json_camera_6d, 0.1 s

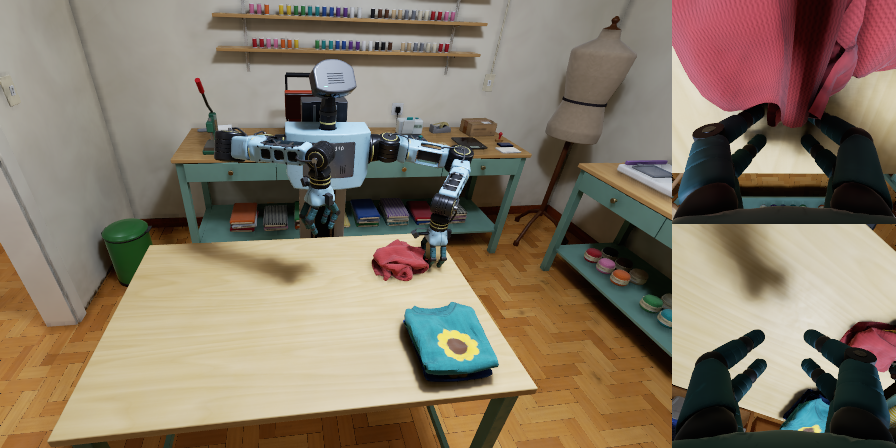R -50 3 1086, -4 85 53, 79 -30 53, 40, tips 19 -28 131, 19 28 131, -19 28 131, -19 -28 131. L 340 126 1286, -4 85 53, -13 -53 84, 40, tips 19 28 131, 19 -28 132, -19 -28 131, -19 28 132. Base. Camera 788, 4 -85 -53
{"right": {"position": [-0.050, 0.003, 1.086], "rotation": [-0.611, -0.439, 0.658, 0.791, -0.299, 0.535], "gripper": 0.040, "thumb": [0.019, -0.028, 0.131], "index": [0.019, 0.028, 0.131], "middle": [-0.019, 0.028, 0.131], "ring": [-0.019, -0.028, 0.131]}, "left": {"position": [0.340, 0.126, 1.286], "rotation": [-0.991, 0.037, -0.130, -0.130, -0.528, 0.839], "gripper": 0.040, "thumb": [0.019, 0.028, 0.131], "index": [0.019, -0.028, 0.132], "middle": [-0.019, -0.028, 0.131], "ring": [-0.019, 0.028, 0.132]}, "base": [0.000, 0.000, 0.000]}

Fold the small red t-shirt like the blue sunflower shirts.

{"right": {"position": [-0.050, 0.003, 1.086], "rotation": [-0.611, -0.439, 0.659, 0.790, -0.299, 0.535], "gripper": 0.040, "thumb": [0.019, -0.028, 0.131], "index": [0.019, 0.028, 0.131], "middle": [-0.019, 0.028, 0.131], "ring": [-0.019, -0.028, 0.131]}, "left": {"position": [0.340, 0.126, 1.286], "rotation": [-0.991, 0.036, -0.130, -0.130, -0.528, 0.839], "gripper": 0.034, "thumb": [0.019, 0.023, 0.130], "index": [0.019, -0.021, 0.130], "middle": [-0.019, -0.022, 0.129], "ring": [-0.019, 0.020, 0.130]}, "base": [0.000, 0.000, 0.000]}
